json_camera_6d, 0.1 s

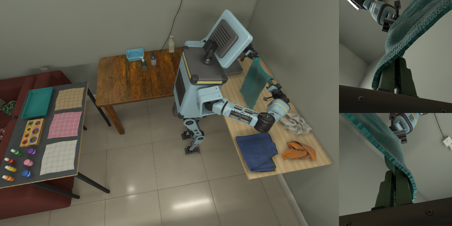R 753 -255 1353, -15 -84 52, -86 -15 -49, 4. L 723 -412 1463, 15 80 -58, 86 18 48, 5. Base. Camera 2207, -4 -55 -83
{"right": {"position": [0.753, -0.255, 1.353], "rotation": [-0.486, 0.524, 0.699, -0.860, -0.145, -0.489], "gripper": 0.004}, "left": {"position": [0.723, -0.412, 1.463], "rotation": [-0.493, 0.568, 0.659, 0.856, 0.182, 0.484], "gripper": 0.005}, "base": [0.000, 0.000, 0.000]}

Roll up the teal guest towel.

{"right": {"position": [0.759, -0.252, 1.357], "rotation": [-0.595, 0.494, 0.634, -0.790, -0.213, -0.575], "gripper": 0.000}, "left": {"position": [0.728, -0.410, 1.468], "rotation": [-0.595, 0.541, 0.595, 0.789, 0.251, 0.561], "gripper": 0.005}, "base": [0.000, 0.000, 0.000]}
